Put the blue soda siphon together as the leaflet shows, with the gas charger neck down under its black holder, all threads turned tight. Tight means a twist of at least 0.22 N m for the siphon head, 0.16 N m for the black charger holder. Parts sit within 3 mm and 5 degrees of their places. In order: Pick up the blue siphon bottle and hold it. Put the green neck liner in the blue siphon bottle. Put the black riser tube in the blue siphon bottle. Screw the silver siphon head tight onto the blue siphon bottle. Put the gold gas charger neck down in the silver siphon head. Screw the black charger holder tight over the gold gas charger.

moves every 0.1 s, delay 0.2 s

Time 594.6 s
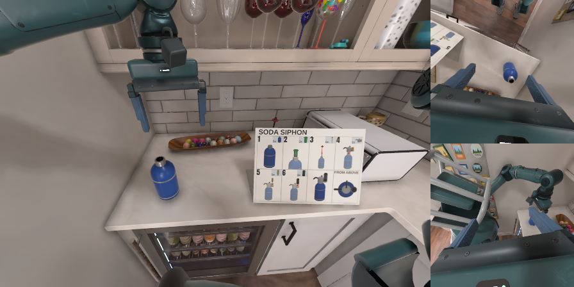C535 R529475278414550500491485599110e596514306 L480539323500600500403500476110e420504282

R488547556507507483500e510509497
R494548549506505483500e509508497
R499548543505504484500e508508497
R502545538504503485500e508507497
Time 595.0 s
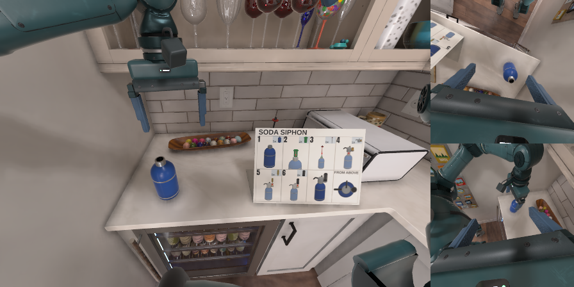C535 R520493303429568517499475597110e600518305 L480539323500600500403500476110e420504282

R505541532503501486500e506506498
R506536525502500488500e506506498
R507532519502500490500e506505497
R506526515501500492500e504504498
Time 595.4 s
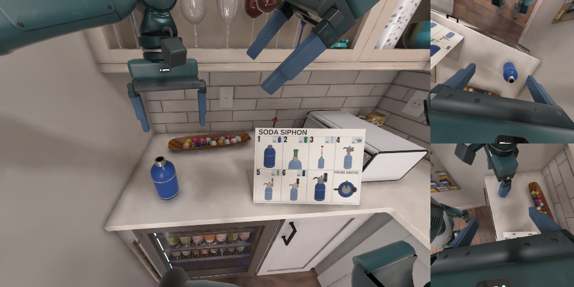C535 R520512320446581523496470595110e603521305 L480539323500600500403500476110e420504282

R505518510500500494500e502502499
R503511506500500496500
hold
R500501500
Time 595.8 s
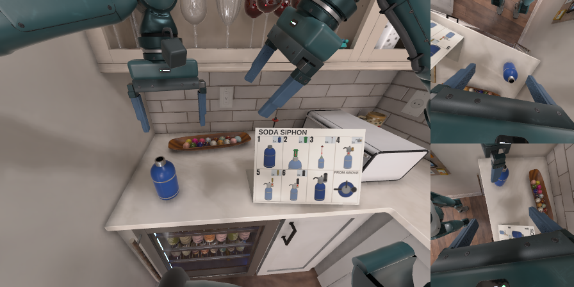C535 R523524327456587524492470595110e605523304 L480539323500600500403500476110e420505282

hold
R500500500
hold
B500499501
B500496502
B499493504
